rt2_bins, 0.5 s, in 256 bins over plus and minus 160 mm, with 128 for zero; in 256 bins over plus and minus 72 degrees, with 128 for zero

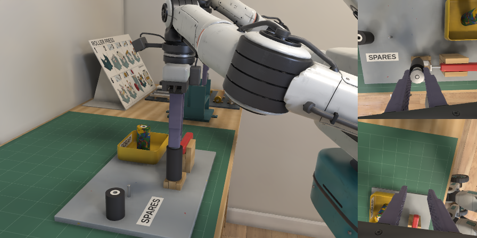R 382 -410 198, 0 0 -100, -97 23 0, 44. L 438 -119 128, 0 -1 -100, -12 -99 0, 26. Camera 450 551 393, -3 -95 -31, -100 1 4

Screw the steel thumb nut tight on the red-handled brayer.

0 128 128 128 128 128 128 168 128 128 133 128 128 128 155
